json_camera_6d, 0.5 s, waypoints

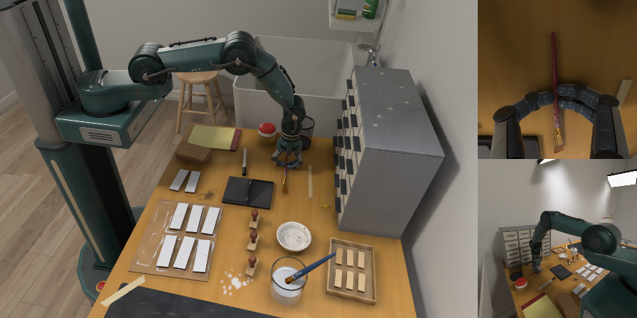R 159 26 1097, 0 75 67, 99 8 -10, 3, tips 0 -10 107, 10 7 109, -10 7 109. Camera 746, 0 -75 -66
{"arm": {"position": [0.159, 0.026, 1.097], "rotation": [0.129, -0.660, 0.740, 0.992, 0.083, -0.098], "gripper": 0.003, "thumb": [0.000, -0.010, 0.107], "index": [0.010, 0.007, 0.109], "middle": [-0.010, 0.007, 0.109]}}

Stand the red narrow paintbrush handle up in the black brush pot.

{"arm": {"position": [0.161, -0.026, 1.055], "rotation": [0.137, -0.678, 0.723, 0.991, 0.091, -0.102], "gripper": 0.000, "thumb": [0.000, -0.006, 0.106], "index": [0.010, 0.003, 0.107], "middle": [-0.010, 0.004, 0.108]}}
